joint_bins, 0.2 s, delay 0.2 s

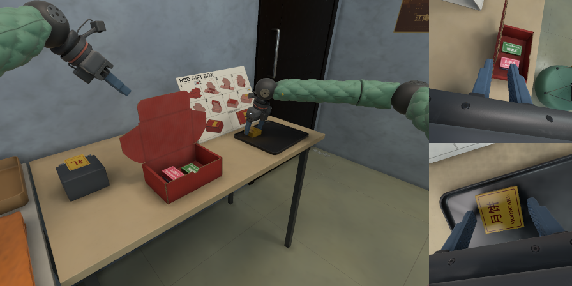R joints 95 60 -94 95 -97 77 -143, 868 -435 28, 26 0 -97, -1 -100 0, 78. L joints 113 42 -94 86 134 -73 -46, 848 129 322, 1 -64 -77, -100 -2 0, 23. Torso joints 445. Base. Camera 197 341 485, 69 -56 -46, -64 -77 -2

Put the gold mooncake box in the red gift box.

128 128 128 128 128 129 128 163 128 128 128 128 128 128 128 54 128 128 128 128
